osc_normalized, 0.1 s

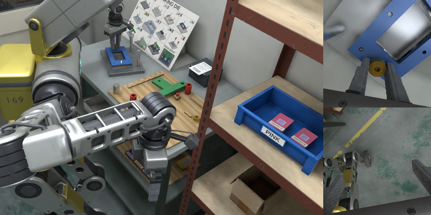R 275 -375 317, 0 0 -100, 0 -100 0, 110. L 262 654 66, 0 0 -100, -76 -65 0, 26. Base. Camera 153 -895 985, 19 74 -65, 98 -16 10

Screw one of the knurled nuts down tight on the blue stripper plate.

[0.000, 0.000, 0.000, 0.000, 0.000, 0.000, -1.00, -0.001, -0.004, -0.001, 0.006, -0.003, -0.316, 1.00, 0.000, 0.000, 0.000]
